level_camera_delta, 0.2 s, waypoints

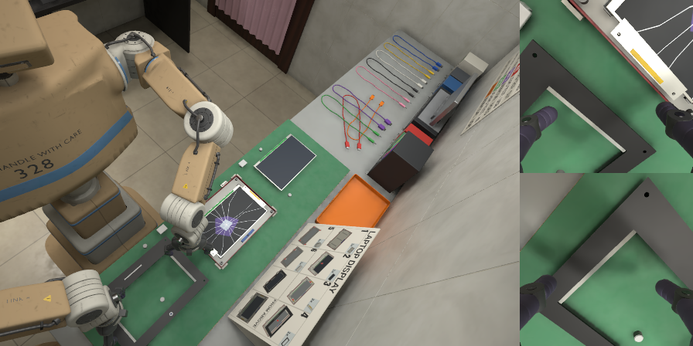R -179 951 62, 0 100 0, -1 0 100, 90, tips 0 -53 146, 0 53 147. L -15 953 243, 0 100 0, 100 0 10, 90, tips 0 53 146, 0 -53 147. Base. Camera 1012, 18 85 49, 98 -21 0

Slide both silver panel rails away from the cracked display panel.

R508500506500470500499t500500500i500500500 L506500504500529500499t500500499i500500500 B500499500
